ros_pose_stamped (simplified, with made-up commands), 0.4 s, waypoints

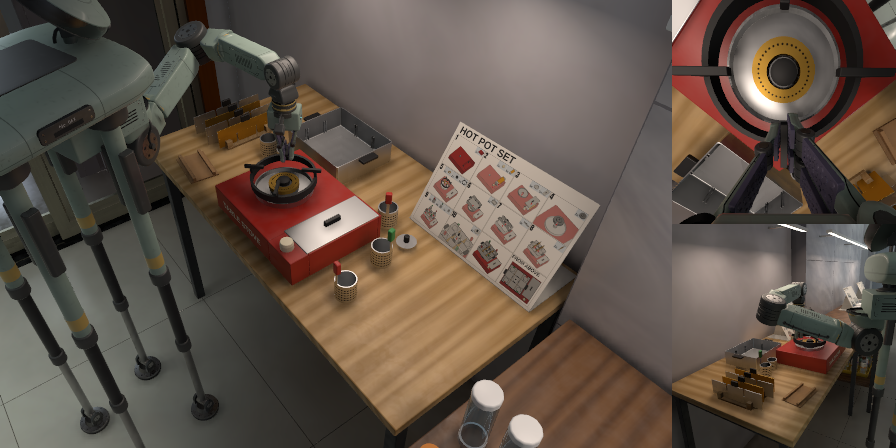R 506 -283 158, 1 1 -100, -45 89 1, 7. Base. Camera -476 -1104 1080, 61 41 -68, 56 -83 0
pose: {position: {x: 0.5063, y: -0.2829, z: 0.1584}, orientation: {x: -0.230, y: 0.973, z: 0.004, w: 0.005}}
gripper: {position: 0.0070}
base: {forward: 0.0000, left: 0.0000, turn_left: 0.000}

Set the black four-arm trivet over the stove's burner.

pose: {position: {x: 0.5064, y: -0.2838, z: 0.1568}, orientation: {x: -0.231, y: 0.973, z: 0.001, w: -0.002}}
gripper: {position: 0.0004}
base: {forward: -0.0001, left: -0.0001, turn_left: 0.000}
